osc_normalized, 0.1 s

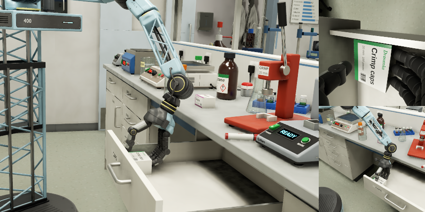R 776 28 815, -26 -42 -87, 45 74 -50, 76, tips 0 -50 176, 30 48 178, 0 49 178, -30 49 178. Camera 1707 -970 1269, -64 74 -20, 75 66 5

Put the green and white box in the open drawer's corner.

[-0.010, -0.014, -0.002, -0.019, 0.018, -0.004, 0.02, 0.000, 0.017, 0.002, 0.000, -0.010, 0.000, 0.000, -0.016, -0.001, 0.000, -0.016, -0.001]
